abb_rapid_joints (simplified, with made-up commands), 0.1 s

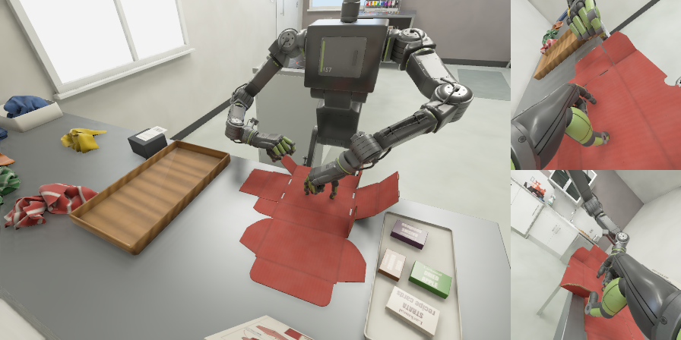R joints 27 39 -33 89 116 -65 -78, 438 -102 921, 3 61 -79, 4 79 61, 23, tips 16 22 105, 17 75 107, 6 44 74, -10 40 66, -21 39 60. L joints 72 26 -89 70 106 -50 -51, 533 42 877, 1 -1 -100, -12 99 -1, 43, tips 14 -6 124, 15 -85 125, 6 -44 66, -9 -40 59, -21 -40 54. Torso joints 468. Base. Camera 1168 131 1450, -71 -36 -60, -41 91 -6
T_ROB_R: MoveAbsJ [26.9,38.6,-32.6,88.7,116.5,-65.4,-78.1], v10, fine, tool0;
T_ROB_R: g_MoveTo 22.7;
T_ROB_R: Set_thumb [16.4,21.7,104.9];
T_ROB_R: Set_index [16.5,75.3,107.0];
T_ROB_R: Set_middle [6.1,43.5,74.4];
T_ROB_R: Set_ring [-9.8,40.1,66.1];
T_ROB_R: Set_little [-21.3,39.2,59.9];
T_ROB_L: MoveAbsJ [72.2,26.1,-89.5,70.2,105.9,-50.0,-50.8], v10, fine, tool0;
T_ROB_L: g_MoveTo 43.2;
T_ROB_L: Set_thumb [14.3,-6.4,124.0];
T_ROB_L: Set_index [14.9,-85.4,125.3];
T_ROB_L: Set_middle [6.1,-43.9,66.2];
T_ROB_L: Set_ring [-9.4,-40.3,59.3];
T_ROB_L: Set_little [-21.0,-39.7,53.9];
Set_torso [468.3];
Set_base [0.0,0.0,0.0];

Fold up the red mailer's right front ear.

T_ROB_R: MoveAbsJ [27.4,38.0,-32.9,89.1,116.2,-65.0,-77.2], v80, fine, tool0;
T_ROB_R: g_MoveTo 22.9;
T_ROB_R: Set_thumb [15.9,22.1,105.3];
T_ROB_R: Set_index [16.5,75.4,107.0];
T_ROB_R: Set_middle [6.1,43.5,74.5];
T_ROB_R: Set_ring [-9.8,40.2,66.5];
T_ROB_R: Set_little [-21.1,39.3,59.9];
T_ROB_L: MoveAbsJ [70.9,25.9,-89.7,69.3,105.9,-49.5,-51.9], v100, fine, tool0;
T_ROB_L: g_MoveTo 44.7;
T_ROB_L: Set_thumb [15.3,-5.9,124.0];
T_ROB_L: Set_index [15.0,-87.5,125.4];
T_ROB_L: Set_middle [6.1,-43.9,68.4];
T_ROB_L: Set_ring [-10.4,-41.3,60.8];
T_ROB_L: Set_little [-21.1,-40.3,55.4];
Set_base [0.0,0.1,0.0];
